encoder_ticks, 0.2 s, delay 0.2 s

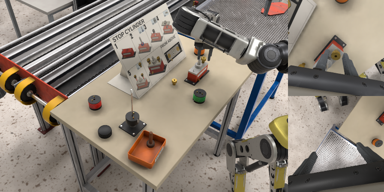R joints 120 19 -93 90 -61 97 -107, 402 -32 1092, 0 0 -100, 0 100 0, 110. L joints -52 122 39 115 101 -67 -155, 392 291 888, 0 0 -100, -35 -94 0, 38. Torso joints 360. Base. Camera -681 773 1699, 72 -12 -68, -17 -99 0
3413,2261,994,3075,1348,3149,827,110,1459,3435,2493,3357,3196,1284,287,38,360,0,0,2048

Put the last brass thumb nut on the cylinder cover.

3413,2261,995,3075,1348,3149,827,110,1546,3394,2472,3363,3234,1218,471,38,360,0,0,2048
